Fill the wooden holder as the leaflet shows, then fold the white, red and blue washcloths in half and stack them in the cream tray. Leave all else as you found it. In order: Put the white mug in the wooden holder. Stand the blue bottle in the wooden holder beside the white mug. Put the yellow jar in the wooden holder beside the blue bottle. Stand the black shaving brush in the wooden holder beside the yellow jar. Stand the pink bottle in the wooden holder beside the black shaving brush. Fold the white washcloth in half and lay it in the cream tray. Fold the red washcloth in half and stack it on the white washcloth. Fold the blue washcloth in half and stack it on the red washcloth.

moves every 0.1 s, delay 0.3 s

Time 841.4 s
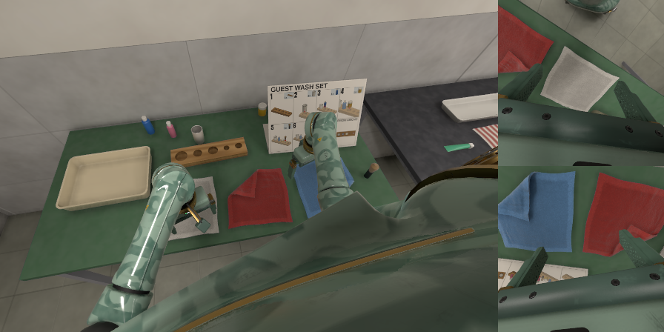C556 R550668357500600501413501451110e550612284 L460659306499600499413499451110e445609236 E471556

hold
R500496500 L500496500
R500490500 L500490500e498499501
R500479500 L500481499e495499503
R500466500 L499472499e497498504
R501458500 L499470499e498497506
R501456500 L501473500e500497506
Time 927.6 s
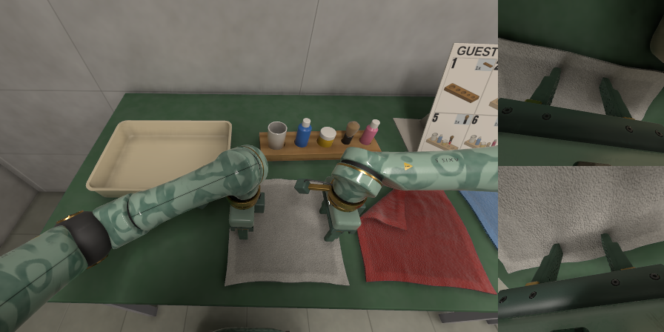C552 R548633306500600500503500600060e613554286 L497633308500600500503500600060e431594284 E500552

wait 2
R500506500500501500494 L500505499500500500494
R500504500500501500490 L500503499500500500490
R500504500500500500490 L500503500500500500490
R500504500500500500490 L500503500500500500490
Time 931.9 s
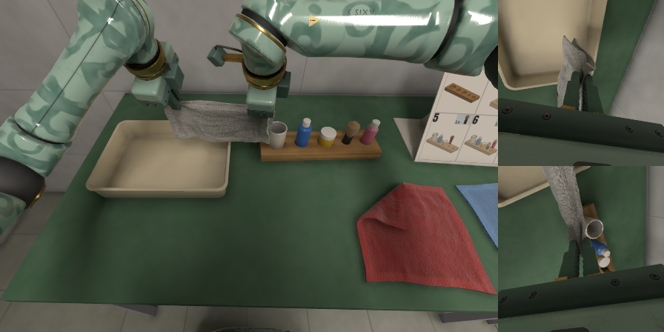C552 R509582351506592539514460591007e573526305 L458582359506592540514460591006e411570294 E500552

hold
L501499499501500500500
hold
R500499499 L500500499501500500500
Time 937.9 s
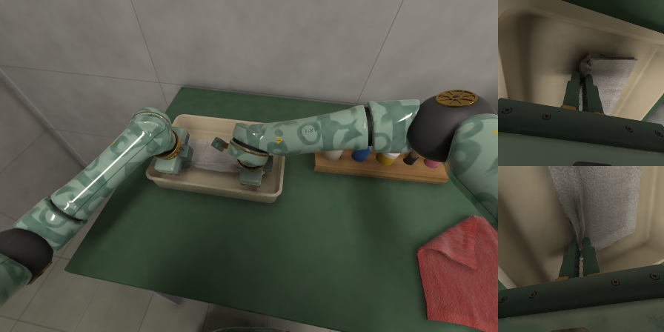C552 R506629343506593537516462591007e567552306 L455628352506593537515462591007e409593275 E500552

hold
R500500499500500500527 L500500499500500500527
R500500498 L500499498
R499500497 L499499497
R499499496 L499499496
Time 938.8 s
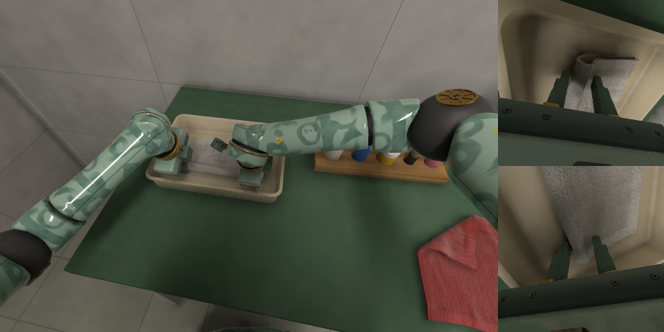C552 R505629342506593537516463591034e567552306 L455628351506593537515462591034e408593275 E500552

R511466501497504502500 L495469492496501501500
R519463498494507503500 L489466483493500501500
R530467494490511505500 L482467472490500502500
R539475490487515506500 L477471461488500502500
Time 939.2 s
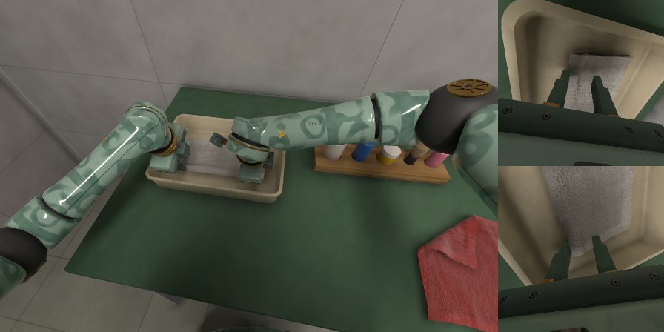C552 R506622342506593537516463591034e569548306 L454622350506593537515463591034e407591276 E500552

R547488488485517506500 L474474454486500503500
R549499486484517505500 L473475452485500503500
R544508488486515504500 L474476454485500502500
R535512490489512503500 L476479459486500502500
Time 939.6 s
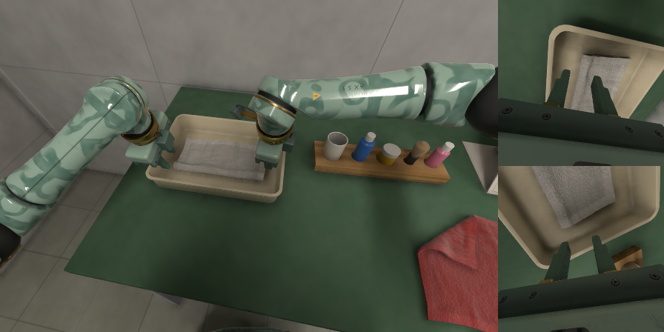C552 R517609340504597524532476592034e582541305 L448609339504597526516474595034e398583278 E500552

R523510493492508502500 L482484468489500502500
R513506496495505501500 L488489479492500501500
R505503498 L494495489
hold
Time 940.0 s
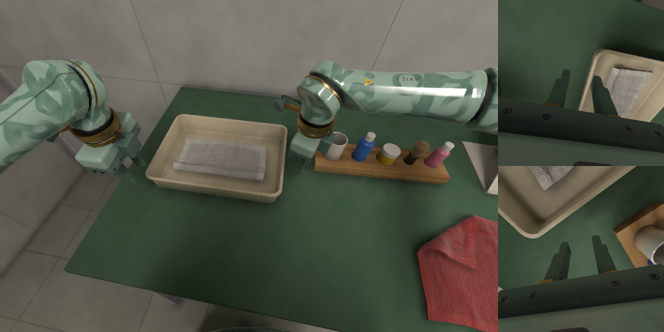C552 R535611335501600504552496585034e597543299 L438600321501600507517493598034e383567274 E500552

hold
R500499500
hold
hold
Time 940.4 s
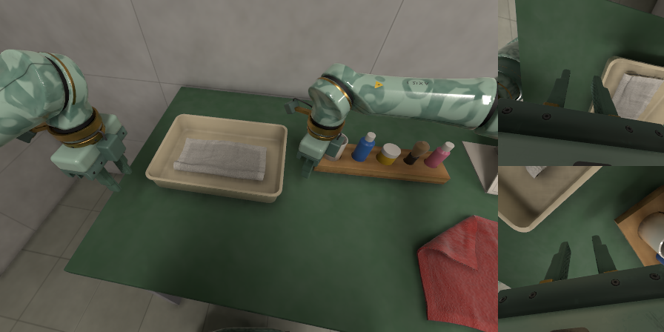C552 R538613334500600500556500583034e599544297 L435597315500600500517500599034e380563273 E500552

R500499500
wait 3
B499498497
L500499499 B498494487
B496487472
B493480457
B490474445
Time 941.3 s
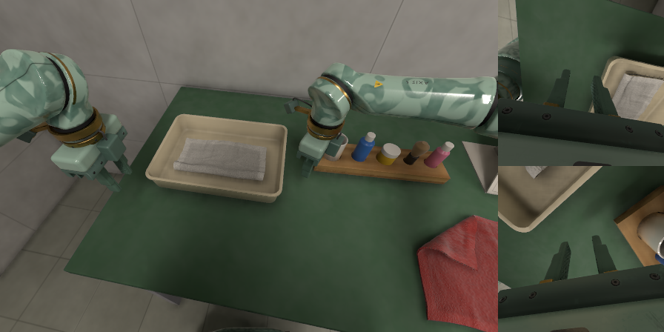C552 R538613334500600500556500583034e599544297 L435597316500600500517500599034e380563273 E500552

B488470435
B486467429
B486466425
B486465424
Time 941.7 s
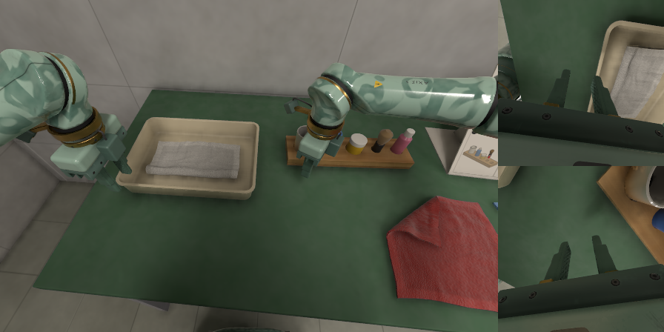C552 R538613334500600500556500583034e599544297 L435597315500600500517500599034e380562272 E500552

B486466426
B487469433
B489474442
B492479453
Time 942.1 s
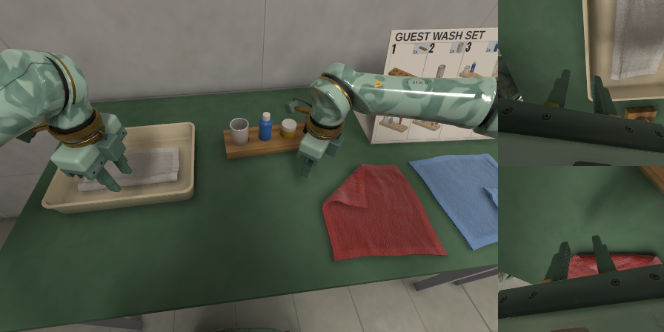C552 R538613334500600500556500583034e599544297 L435597315500600500517500599034e380562273 E500552

B495484466
B497491481
hold
hold
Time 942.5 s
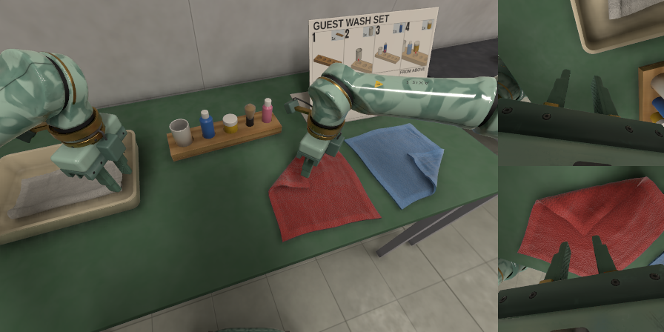C552 R538613334499600500556500583034e599544298 L434597315500600500517500599034e380562273 E500552

hold
hold
hold
hold
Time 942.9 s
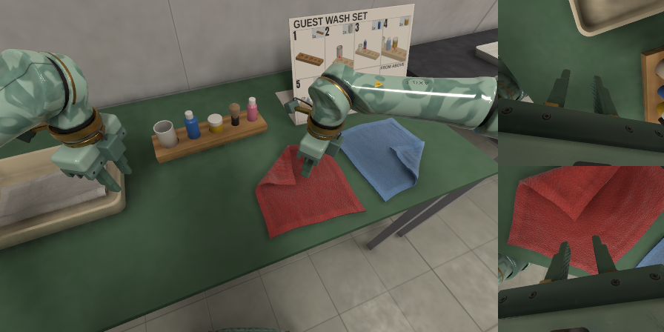C552 R538613334500600500556500583034e599544298 L435597315500600500517500599034e380562273 E500552

hold
hold
hold
R501505499
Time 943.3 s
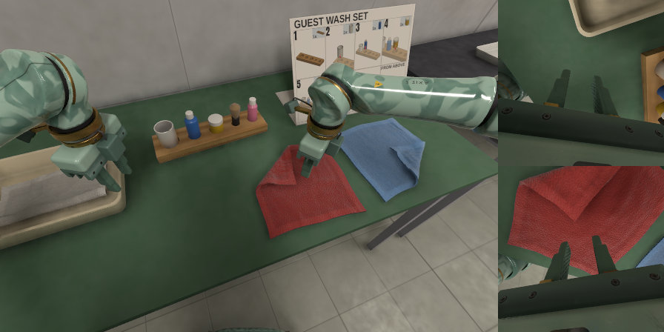C552 R538613334500600500556500583034e599544298 L435597315500600500517500599034e380562273 E500552

R501513497
R502523496
R503530495
R503530496
R502526497
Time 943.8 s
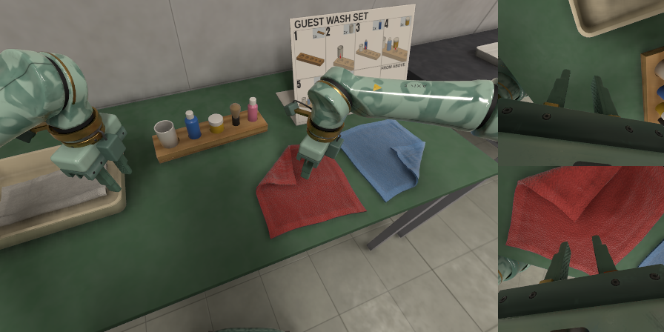C552 R539615334500600500556500583034e599545297 L435597315500600500517500599034e380562273 E500552

R501521498
R500517499
R500513500
R500510499
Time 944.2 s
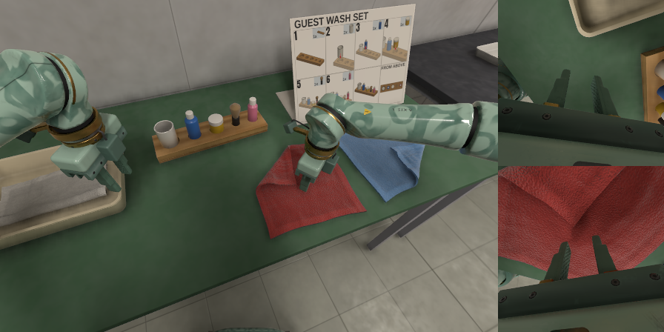C552 R539627332500600500556500583034e599552296 L435597315500600500517500599034e380562273 E500552

R500506500
hold
R501505500
hold
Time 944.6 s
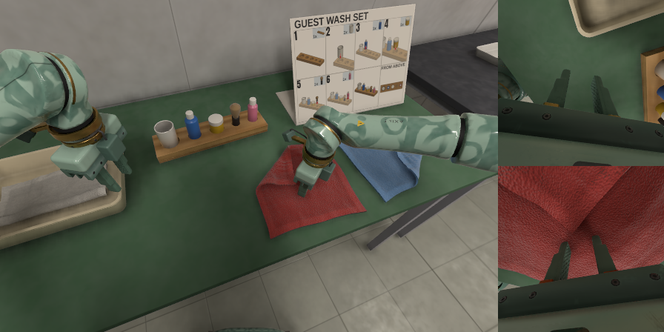C552 R539633332500600500556500583034e598555296 L435597315500600500517500599034e380562273 E500552

hold
R500502500
R499499501
R493498505
R485497510
R479497513
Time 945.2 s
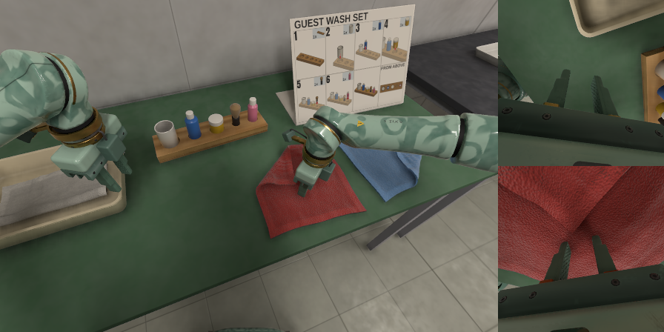C552 R540633333500600500556500583034e598555297 L435597316500600500517500599034e380563273 E500552

R477498514
R476499515
R476499515
R476499515
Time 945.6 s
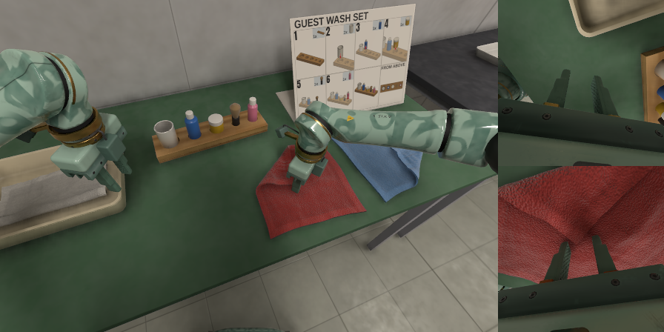C552 R534632336500600500556500583034e593555299 L435597315500600500517500599034e380562273 E500552

R476499516
R476499516
R476500515
R476500515
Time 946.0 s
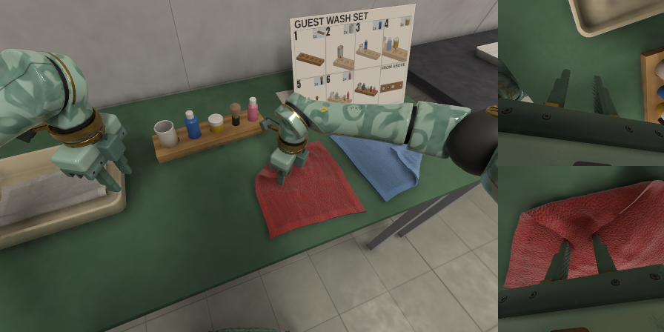C552 R525632342500600499556500583034e581556303 L435597315500600500517500599034e380562273 E500552

R476500515
R476499516
R477499515
R482499512
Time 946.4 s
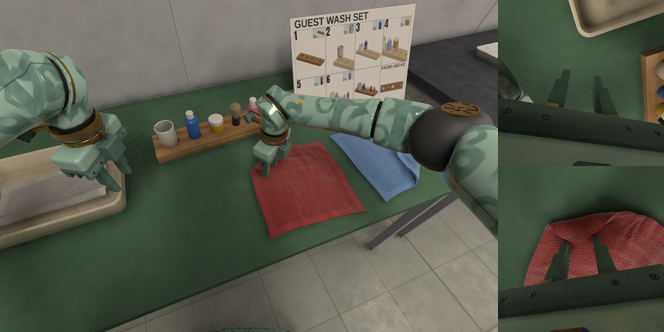C552 R515632349500600499556500583034e568557305 L435597315500600500517500599034e380562273 E500552

R488500508
R494500504
hold
hold
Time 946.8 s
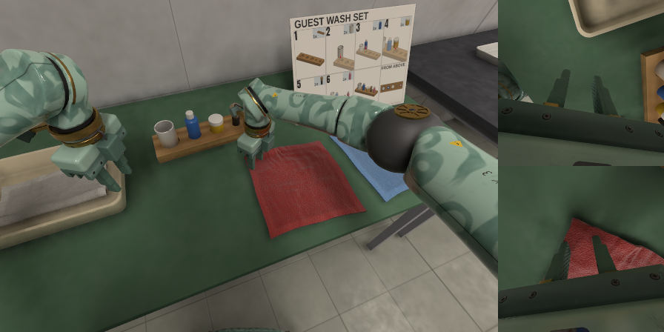C552 R505632355500600499556500583034e553557305 L435597315500600500517500599034e380562273 E500552

hold
R500494500 L506501501500499500526
R501488499 L514502502500498500500
R507481498500497500500 L527504505500496500500
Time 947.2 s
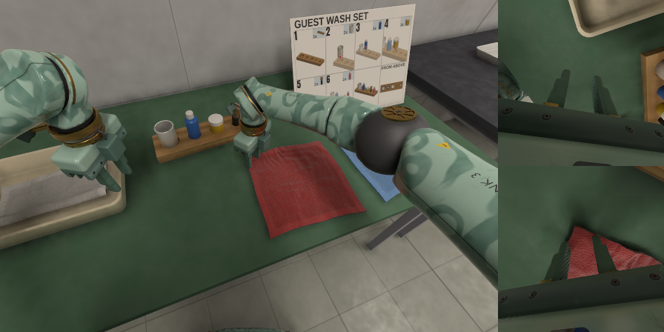C552 R504632356500600500556500583034e550557304 L435597315500600500517500599034e380562273 E500552

R514477497500494500526 L538507507500494500500
R527477495500489500500 L548509509500492500500
R538480493500484500500 L554510510500491500500e541510532
R549484491499479500500 L556511511501491500500e545511530
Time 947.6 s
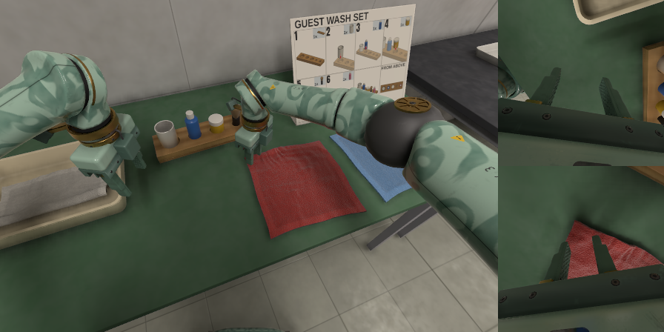C552 R506626356500600500553500585034e553555305 L442598317500600500513500599060e384563277 E500552

R555488489499476500500 L557511511501491500500e548509527
R557491488499475500500 L556510511500491500500e549507524
R557491488500475500500 L557510511500491500500e551507520
R557491488499475500500 L557511511501491500500e552507516
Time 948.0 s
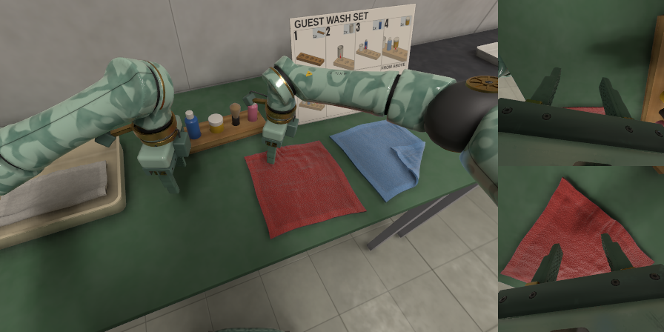C552 R522619353500600500531500595060e571548306 L464603322500600500500500600060e399566289 E500552

R556490489499476500500 L557511511501491499500e553506511
R549492490499479500500 L556510511501491499500e554506507
R540494492500483500500 L553510511501491499500e554504504
R526497494500488499500 L546509509501492500500e547503500
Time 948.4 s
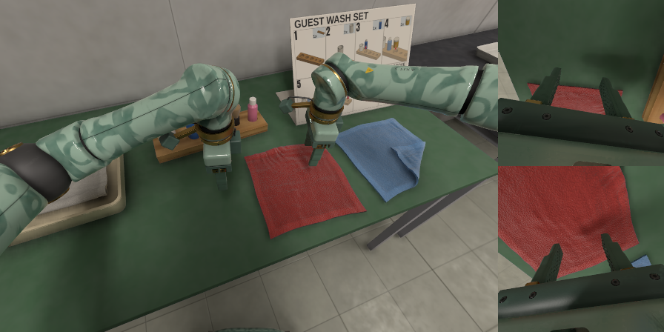C552 R545615348500600500496500600060e593543300 L488607326499600500487500599060e421569298 E500552

R514498497499493499500 L536507507501494500500
R505498499 L523504504
R501499500500500500500 L511502503501498499500
R500499499
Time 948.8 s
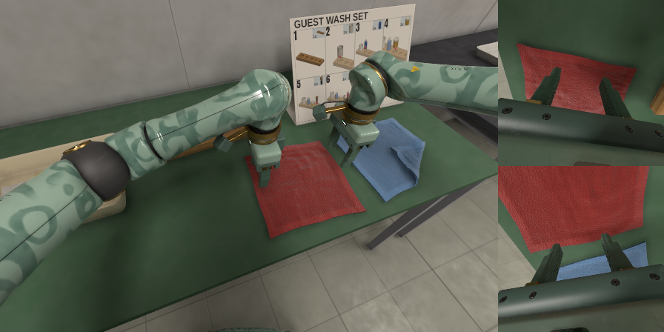C552 R559613345500600500474499597060e606539293 L508612331499600500475500597060e442570301 E500552

L501500500500500499500
hold
hold
R500506500 L499506500
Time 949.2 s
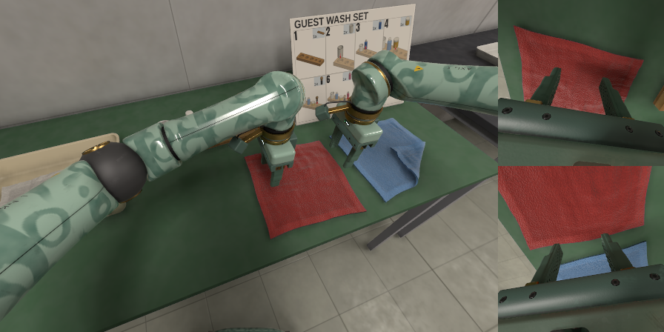C552 R560613345500600500473500596060e607539293 L513613332499600500473500596060e450570300 E500552

R501513500 L499513501
R502524501500501500500 L499523502500501500500
R503530501500502500500 L500530503500502500500
R502531501 L499532502
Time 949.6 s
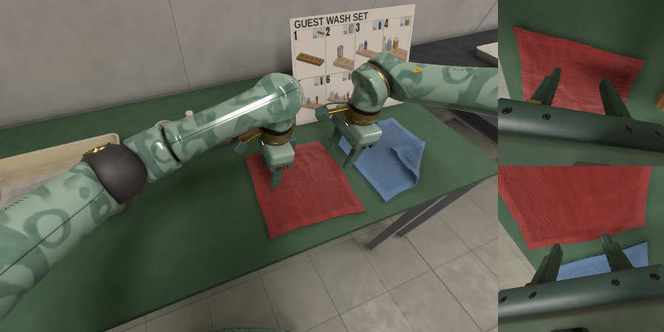C552 R560614345500600500473500596060e607539293 L513614332500600500473500596060e450571300 E500552

R501527501500501500500 L499527501
R500521500 L499521500
R500517499 L500517500
R500512499 L500512500
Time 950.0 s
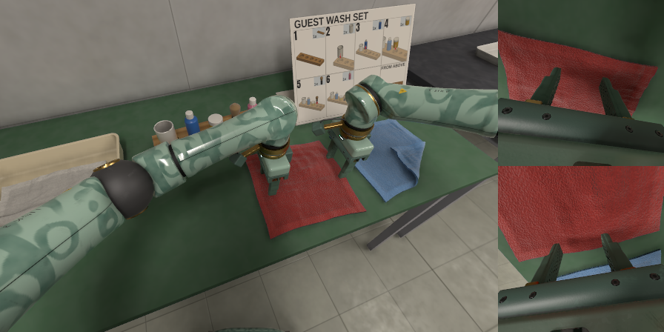C552 R561626346500600500475500597060e605546294 L512626333500600499475500597060e451576297 E500552

R500509500 L500509499
L500505499
R500505500
hold
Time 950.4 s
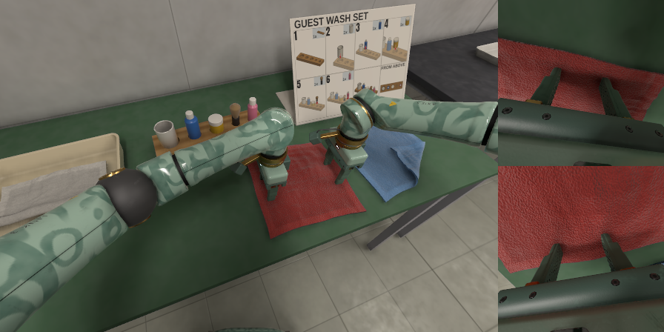C552 R561633346500600500475500597060e603550294 L512633334500600500475500597060e452579295 E500552

hold
R500504500500500500494 L500504499500501500495
R500503500500500500490 L500503499500501500490
R500503499500500500490 L500503500500500500490
R500503499499500500490 L499503500500499500490
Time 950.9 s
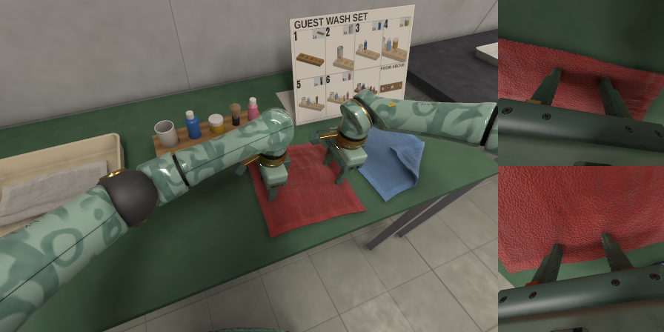C552 R562633346500600500475500597060e603550295 L513633334500600500475500597060e452580295 E500552

R500503499499500500490 L499503500500500500490
R500503499500500500490 L499503500500500500490
R501503499500500500490 L499503501500500500490
R501503499499500500490 L499503501500500500490
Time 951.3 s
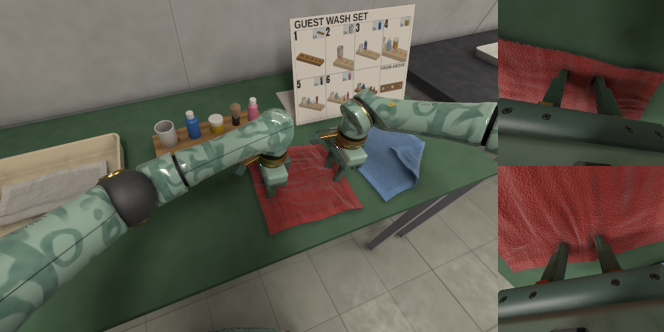C552 R561633346500600500475500597036e603550294 L513633333500600500475500597037e452580295 E500552

R501503499499500500490 L499503501500500501490
R500503499500500500490 L499503500500500501490
R500503499500500500491 L499503500500500500491
R500503499500500500493 L499503500500500500493
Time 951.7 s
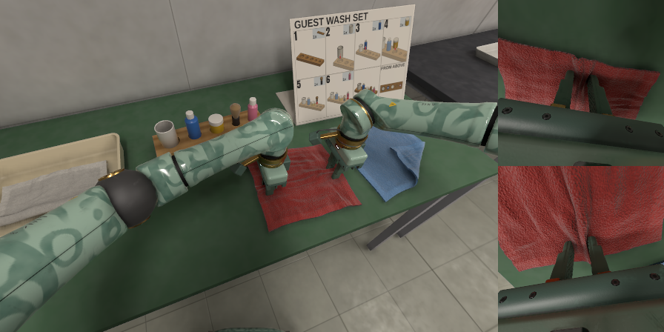C552 R561633346500600500475500597017e603550294 L513633334500600500476500597019e452580295 E500552

R500503500499500500495 L499503500500500500495
hold
hold
R501497499 L499497500
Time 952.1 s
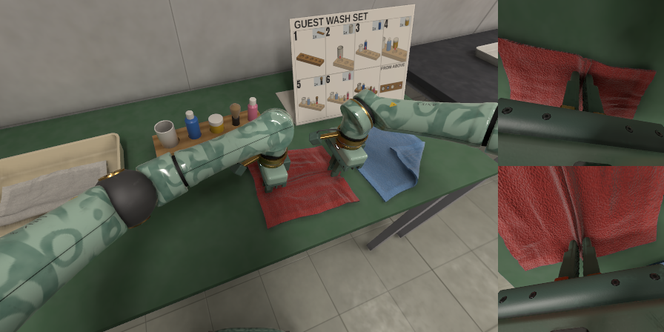C552 R561633346500600501475499597006e604550294 L513633334500600501476499597007e452580295 E500552

R501489499 L499489500
R500475500 L499474500
R500460500 L499460499
R500449499 L499450499
